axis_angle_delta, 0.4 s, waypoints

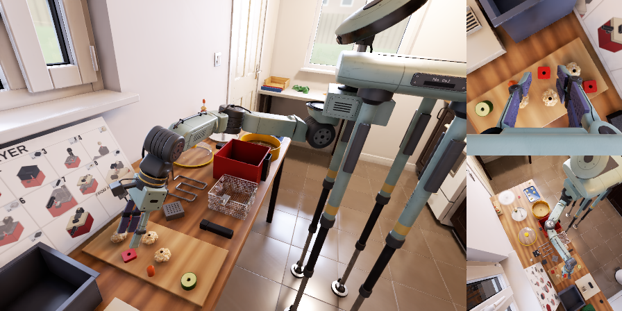R 603 633 87, 22 37 -90, 86 -50 0, 46. Base. Camera 248 925 546, 29 -83 -48, -93 -37 7

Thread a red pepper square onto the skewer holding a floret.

position: 0.1 0.1 -0.2; rotation: 0.96 0.09 0.26 0.4
base: 0.0 0.0 0.0
